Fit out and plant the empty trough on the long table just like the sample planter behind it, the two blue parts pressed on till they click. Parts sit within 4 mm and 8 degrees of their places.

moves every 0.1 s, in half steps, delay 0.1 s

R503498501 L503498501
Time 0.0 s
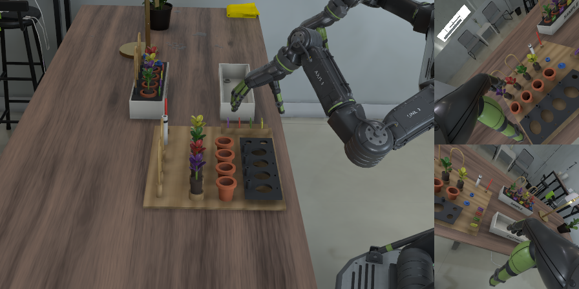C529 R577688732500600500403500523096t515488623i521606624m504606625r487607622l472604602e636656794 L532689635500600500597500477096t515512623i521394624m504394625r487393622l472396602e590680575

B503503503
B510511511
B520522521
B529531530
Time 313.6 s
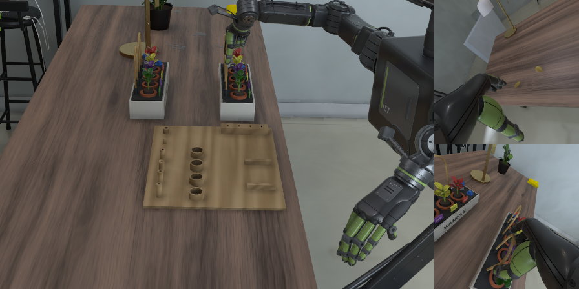C529 R514703761481598499497500600046t515505624i515587625m506545562r490543556l478542551e600664746 L574688493500600500587500548096t515512623i521394624m504394625r487393622l472396602e671644490

R497510499501500497500
R499508498501500497500
R499506498
R499504498
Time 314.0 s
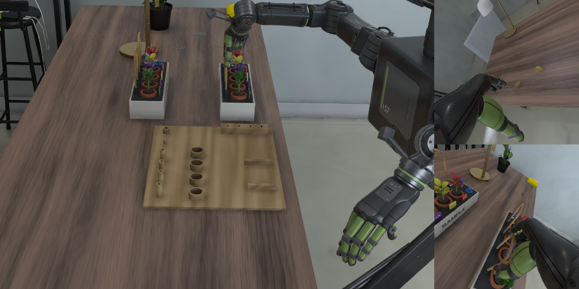C529 R513705761483599500498500600046t515505624i515587625m506545562r490543556l478542551e598663746 L574688493500600500587500548096t515512623i521394624m504394625r487393622l472396602e671644490

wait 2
Rt500510500i500490500
Rt500504500i500496500
Rt500499500i500501500
Rt500497500i500503500
Rt500495500i500504500
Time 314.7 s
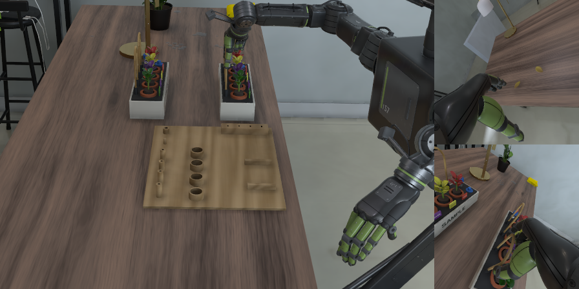C529 R513706760483599500498500600048t515503624i515588625m506545562r490543556l478542551e598663746 L574688493500600500587500548096t515512623i521394624m504394625r487393622l472396602e671644490

Rt500491500i500510500m500499504r500499504l500500502
Rt500495500i500507500m500499506l500499503
Rm500501507r500498507l501498506
Rm500500506
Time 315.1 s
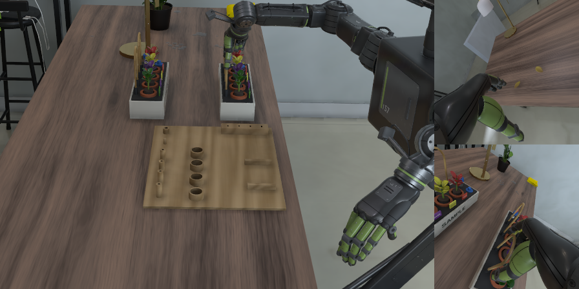C529 R513706760483599500498500600059t515496624i515597625m506544567r490542559l478541553e598663746 L574688493500600500587500548096t515512623i521394624m504394625r487393622l472396602e671644490

Rm500500505r500501503l500500503
Rm500499504r500500502l500500502
Rr500500502l500500502
hold
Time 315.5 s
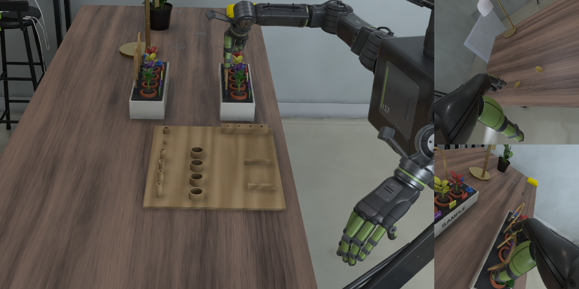C529 R513706760483599500498500600059t515497624i515597625m506544573r490541564l479540558e598663746 L574688493500600500587500548096t515512623i521394624m504394625r487393622l472396602e671644490

Rm500500501r500499501
Rr500499501
hold
R499494498l500499501
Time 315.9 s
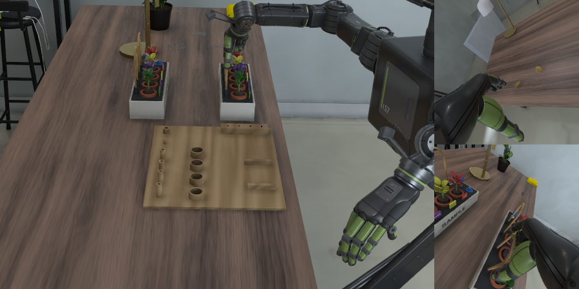C529 R513706760483599500498500600059t515497624i515597625m506544574r490540566l479540559e598663746 L574688493500600500587500548096t515512623i521394624m504394625r487393622l472396602e671644490

R499488498
R499480498
R502474499
R504470502502490499500
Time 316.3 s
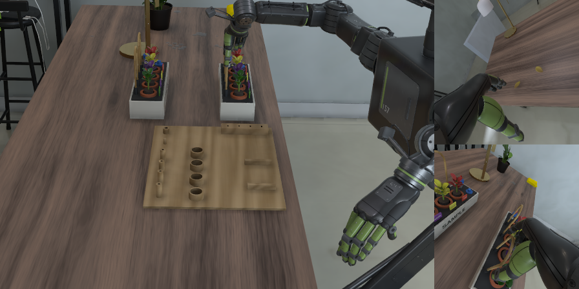C529 R513703760483599500498500600059t515497624i515597625m506544574r490540566l478539560e598663746 L574688493500600500587500548096t515512623i521394624m504394625r487393622l472396602e671644490

R510470508502478496500
R520464515503470493500
R533458524503468493500
R545452535503468493500
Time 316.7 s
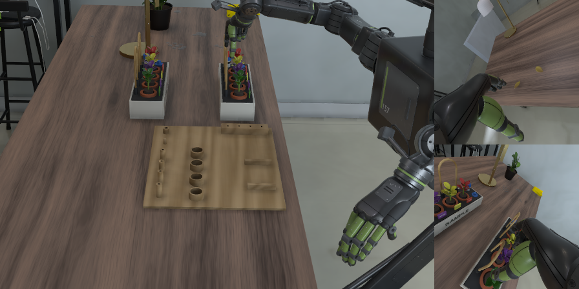C529 R516696763487599499481499598059t515497624i515597625m506544574r490540566l478539560e602664746 L574688493500600500587500548096t515512623i521394624m504394625r487393622l472396602e671644490

R555450542503470493500e551528504
R556450544501472494500e544530501
R553454539501472494500
R554456541503470493500
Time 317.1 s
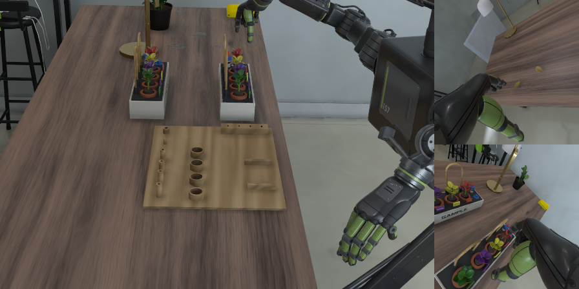C529 R530684773492600498457499590059t515497624i515597625m506544574r490540566l478539560e613670747 L574688493500600500587500548096t515512623i521394624m504394625r487393622l472396602e671644490

R556456544505470494500
R551462540504470495500
R540474531503468493500
R525488519503470493500
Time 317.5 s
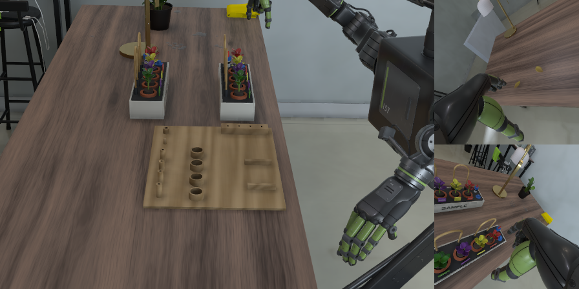C529 R541677781497600499438499578059t515497624i515597625m506544574r490540566l478539560e618672747 L574688493500600500587500548096t515512623i521394624m504394625r487393622l472396602e671644490

R511498509504474495500
R504502502502484496500
hold
hold
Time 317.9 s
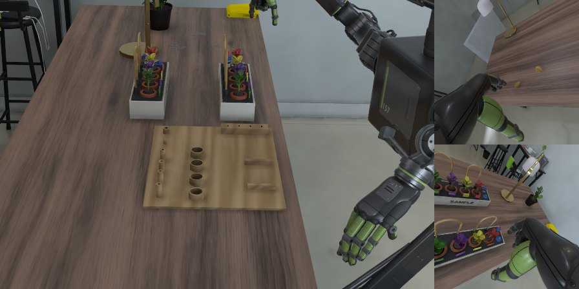C529 R543677783500600500428500570059t515497624i515597625m506544574r490540566l478539560e620673747 L574688493500600500587500548096t515512623i521394624m504394625r487393622l472396602e671644490

hold
hold
hold
hold
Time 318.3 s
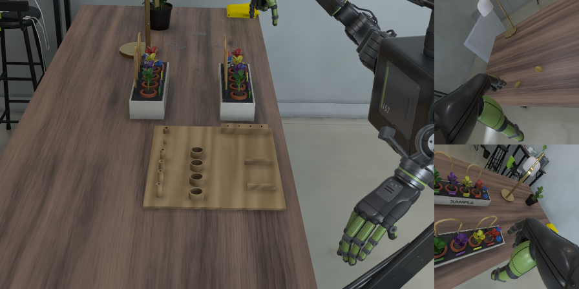C529 R543677783500600500428500570059t515497624i515597625m506544574r490540566l478539560e620673747 L574688493500600500587500548096t515512623i521394624m504394625r487393622l472396602e671644490

hold
hold
hold
